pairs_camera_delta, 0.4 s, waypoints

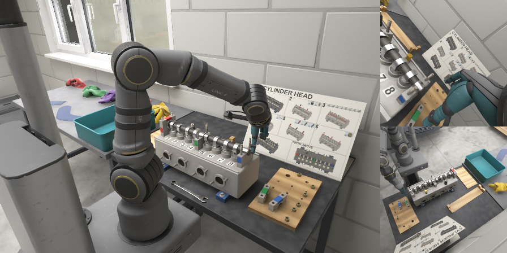R 219 54 858, 4 89 45, 56 -39 73, 60, tips 13 -10 103, 12 88 104, 6 36 62. Base. Camera 1433, -5 -90 -44

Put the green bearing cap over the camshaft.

position x=+29 y=+97 z=+24 rotation rx=-0.5 ry=-1.4 rz=-1.5 grip=+1 thumb thumb_x=+0 thumb_y=+0 thumb_z=+0 index index_x=+0 index_y=+1 index_z=+0 middle middle_x=+0 middle_y=+0 middle_z=-1 | base forward=+0 left=+0 turn_left=+0.0
